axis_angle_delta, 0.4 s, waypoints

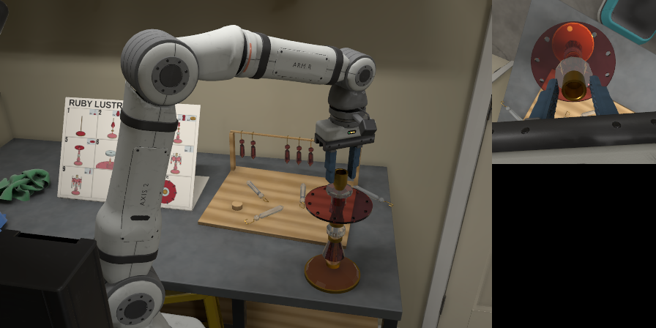R 375 -362 1094, -1 1 -100, -51 86 1, 40. Camera -516 -348 1607, 85 18 -49, 20 -98 -2

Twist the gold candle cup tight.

position: 0.0 0.0 0.0; rotation: -0.04 -0.01 1.00 5.8
